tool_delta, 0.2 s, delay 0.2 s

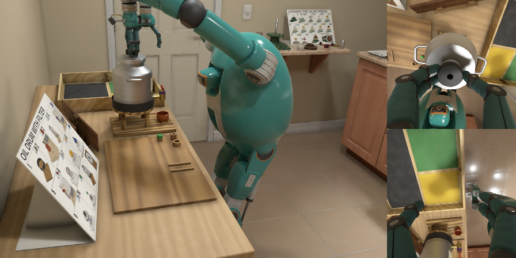R -218 410 1856, 0 100 1, 97 0 22, 108, tips 0 -63 145, 12 62 147, -12 62 146. L -232 352 1485, 1 100 0, -38 1 92, 38, tips 0 27 145, 12 -29 146, -12 -28 146. Base. Camera 683, 2 42 91, 100 -4 0

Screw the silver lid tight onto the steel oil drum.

R500500500500500500501t500500500i500501500m500501500 L498498500500500592486t500473489i500522493m500522493 B500500500
